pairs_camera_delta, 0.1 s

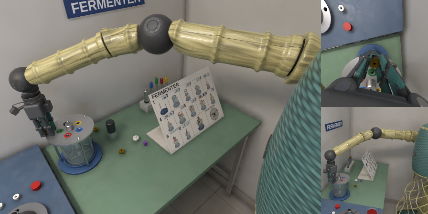R -458 92 868, 4 80 59, -20 -58 79, 22. Base. Camera 784, -2 -80 -59

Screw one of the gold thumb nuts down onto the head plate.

position x=-3 y=-1 z=-1 rotation rx=+0.8 ry=+21.0 rz=+16.1 grip=-5 | base forward=+0 left=+0 turn_left=+0.0
